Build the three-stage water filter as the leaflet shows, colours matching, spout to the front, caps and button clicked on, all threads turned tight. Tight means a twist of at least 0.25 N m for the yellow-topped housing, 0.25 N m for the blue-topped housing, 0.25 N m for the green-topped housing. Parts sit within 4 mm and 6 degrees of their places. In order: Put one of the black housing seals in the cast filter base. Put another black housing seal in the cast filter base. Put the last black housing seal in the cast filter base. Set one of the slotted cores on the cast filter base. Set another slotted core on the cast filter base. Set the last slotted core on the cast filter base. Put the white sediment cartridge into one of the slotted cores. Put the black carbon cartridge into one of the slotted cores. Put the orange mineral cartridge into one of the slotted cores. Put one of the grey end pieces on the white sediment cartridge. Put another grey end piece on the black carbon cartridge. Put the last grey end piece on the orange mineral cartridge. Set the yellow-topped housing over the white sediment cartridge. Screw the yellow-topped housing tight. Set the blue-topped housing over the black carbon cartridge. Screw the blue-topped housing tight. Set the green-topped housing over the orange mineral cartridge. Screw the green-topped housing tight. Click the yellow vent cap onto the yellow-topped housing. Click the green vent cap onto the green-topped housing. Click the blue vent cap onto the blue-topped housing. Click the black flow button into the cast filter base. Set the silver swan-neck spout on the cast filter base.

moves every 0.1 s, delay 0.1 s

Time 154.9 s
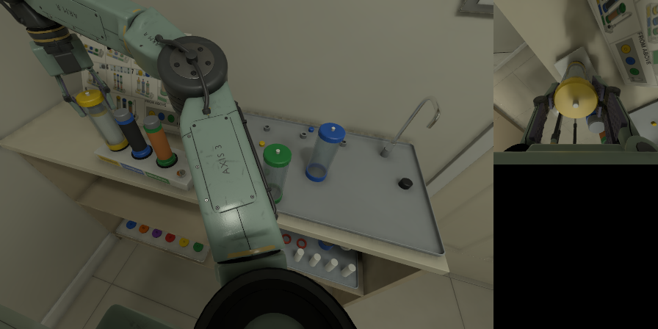C549 R403575363499600500583500556055e481539323 E518549

R501500499500556499500
R501500499500556499500
R501500499500556500500
R500500499500556500500
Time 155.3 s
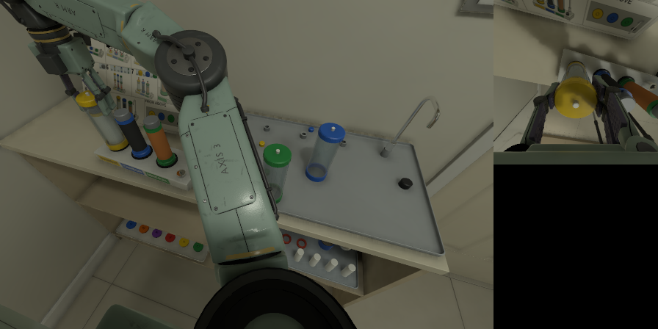C549 R404575363499600500598501481055e481537322 E518549

R500500499499555500500
R500500499499556500500
R500500499499555500500
R500500499499547500500
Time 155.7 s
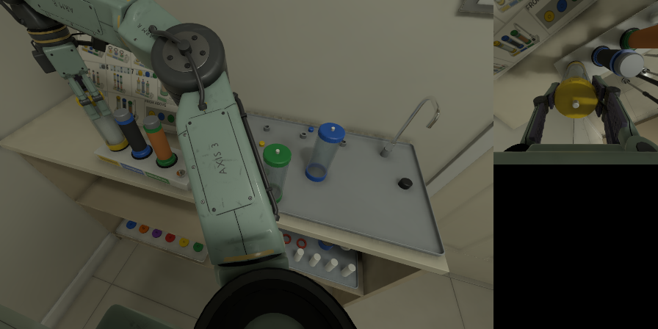C549 R404575363499600501555501416055e482535321 E518549

R500500499499538500500
R500500499499528500500
R500500499499519500500
R500500499499510500500
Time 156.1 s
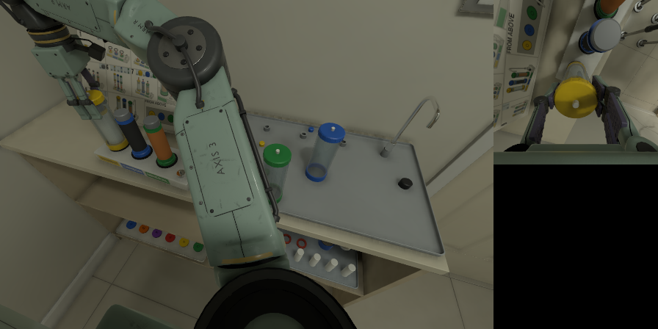C549 R404576363500600501502501400055e482533320 E518549

hold
hold
R500500499499500500511
hold
